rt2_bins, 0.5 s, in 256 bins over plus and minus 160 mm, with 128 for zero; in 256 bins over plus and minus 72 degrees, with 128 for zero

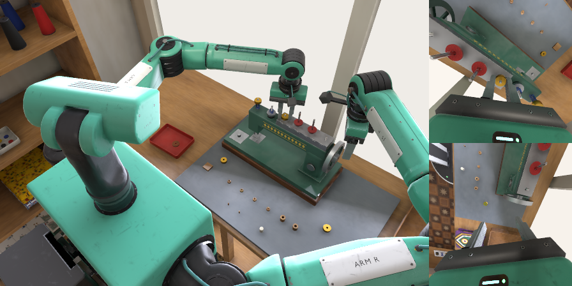R 625 -217 335, 0 0 -100, 91 41 0, 68. L 683 24 255, 0 0 -100, -45 89 0, 23. Base. Camera -33 -382 1068, 44 47 -76, 68 -73 -6

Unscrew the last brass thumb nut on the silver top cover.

0 128 128 128 128 128 128 98 128 129 128 128 128 230 254 128 128 128
